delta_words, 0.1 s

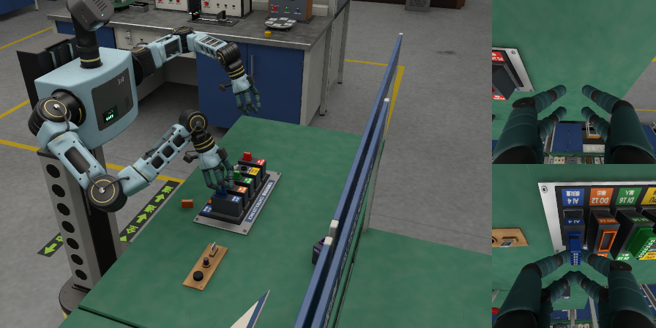R -68 816 1154, 38 92 -11, 36 -4 93, 7, tips 18 -9 129, 19 14 130, -19 5 130, -19 -4 130. L 19 778 1598, 39 91 -13, 31 0 95, 21, tips 19 19 131, 19 -19 131, -19 -19 131, -19 19 131. Base. Camera 939, 0 54 84, 100 1 0

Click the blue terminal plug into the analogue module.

R left 1 down 5 close 7t501528481i500454458m500459459r500542457 L right 0 tipaway 0 close 1t500499500i500500500m500500500r500499501 B500500500
